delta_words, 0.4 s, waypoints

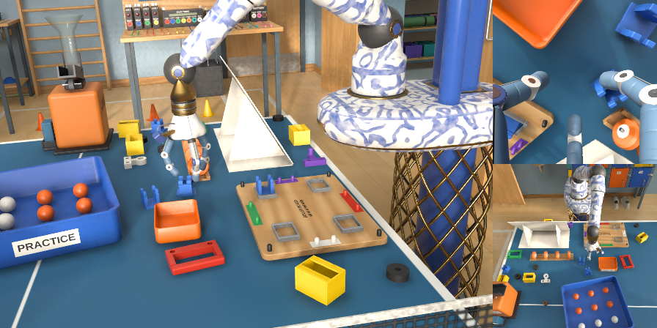R -160 475 1157, 1 100 1, -37 0 93, 62, tips 0 -39 147, 34 19 147, -34 19 147. Base. Camera 566, -2 37 93, 100 5 0

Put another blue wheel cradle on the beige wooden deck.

R left 111 down 19 ccw 5 tipleft 1 close 1t500500500i500500500m500500500 B500500500
